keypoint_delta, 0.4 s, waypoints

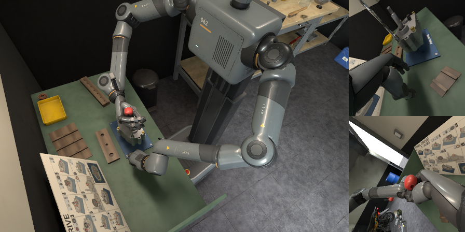R -53 672 445, 95 0 -30, -29 24 -92, 0, tips 16 56 118, 23 45 121, 6 47 122, -14 63 120. L -58 927 366, 0 100 0, 79 0 -62, 58, tips 16 -9 124, 27 -84 125, 6 -84 125, -13 -40 67. Base. Camera 1807, 8 82 57, 99 -10 0

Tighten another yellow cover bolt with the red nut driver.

R503501504495498484493498485t504509496i500496498m500499500r500500500 L500500500504500498497500503t500500500i501500500m500500500r500500500 B500500500
